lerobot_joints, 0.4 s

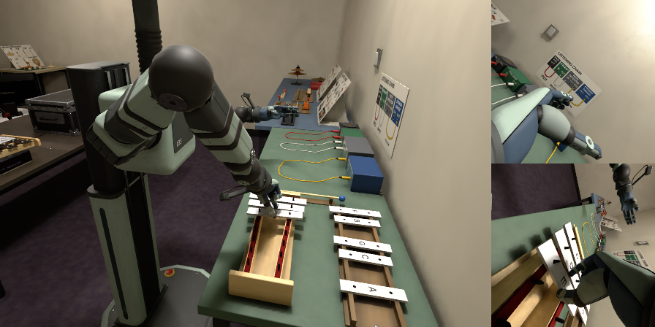R joints 131 30 27 133 -2 14 -108, 412 -66 73, 43 1 -90, 0 100 1, 17, tips 13 18 105, 13 59 105, 5 37 55, -9 35 49. L joints 117 129 44 142 -14 5 -27, 403 329 248, 68 -72 15, -72 -69 -4, 81, tips 13 10 103, 18 -89 104, 3 -89 105, -11 -90 102. Torso joints 655. Base. Camera 458 -742 528, -17 89 -43, 98 20 2
{"right_j1.pos": 131.4, "right_j2.pos": 29.6, "right_j3.pos": 26.6, "right_j4.pos": 132.8, "right_j5.pos": -2.3, "right_j6.pos": 13.6, "right_j7.pos": -108.1, "right_grip.pos": 21, "right_thumb_x.pos": 12.6, "right_thumb_y.pos": 18.3, "right_thumb_z.pos": 104.8, "right_index_x.pos": 12.7, "right_index_y.pos": 59.0, "right_index_z.pos": 105.2, "right_middle_x.pos": 5.5, "right_middle_y.pos": 36.8, "right_middle_z.pos": 55.1, "right_ring_x.pos": -8.6, "right_ring_y.pos": 35.1, "right_ring_z.pos": 48.8, "left_j1.pos": 116.6, "left_j2.pos": 128.9, "left_j3.pos": 44.2, "left_j4.pos": 142.2, "left_j5.pos": -13.9, "left_j6.pos": 5.0, "left_j7.pos": -26.9, "left_grip.pos": 100, "left_thumb_x.pos": 12.6, "left_thumb_y.pos": 10.3, "left_thumb_z.pos": 103.3, "left_index_x.pos": 17.8, "left_index_y.pos": -89.0, "left_index_z.pos": 104.3, "left_middle_x.pos": 3.3, "left_middle_y.pos": -89.5, "left_middle_z.pos": 105.3, "left_ring_x.pos": -10.6, "left_ring_y.pos": -90.1, "left_ring_z.pos": 102.1, "t1.pos": 654.8, "forward.pos": 0.0, "left.pos": 0.0, "turn_left.pos": 0.0}

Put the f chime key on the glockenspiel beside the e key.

{"right_j1.pos": 130.5, "right_j2.pos": 22.2, "right_j3.pos": 31.5, "right_j4.pos": 118.5, "right_j5.pos": -0.9, "right_j6.pos": 3.8, "right_j7.pos": -100.1, "right_grip.pos": 26, "right_thumb_x.pos": 12.6, "right_thumb_y.pos": 16.3, "right_thumb_z.pos": 104.8, "right_index_x.pos": 12.7, "right_index_y.pos": 61.9, "right_index_z.pos": 105.1, "right_middle_x.pos": 5.5, "right_middle_y.pos": 36.8, "right_middle_z.pos": 60.3, "right_ring_x.pos": -8.6, "right_ring_y.pos": 34.0, "right_ring_z.pos": 53.5, "left_j1.pos": 116.6, "left_j2.pos": 128.8, "left_j3.pos": 44.1, "left_j4.pos": 142.1, "left_j5.pos": -13.9, "left_j6.pos": 5.1, "left_j7.pos": -26.9, "left_grip.pos": 100, "left_thumb_x.pos": 12.6, "left_thumb_y.pos": 10.3, "left_thumb_z.pos": 103.3, "left_index_x.pos": 17.8, "left_index_y.pos": -89.0, "left_index_z.pos": 104.3, "left_middle_x.pos": 3.3, "left_middle_y.pos": -89.5, "left_middle_z.pos": 105.3, "left_ring_x.pos": -10.6, "left_ring_y.pos": -90.1, "left_ring_z.pos": 102.1, "t1.pos": 654.8, "forward.pos": 0.2, "left.pos": 0.2, "turn_left.pos": 0.0}
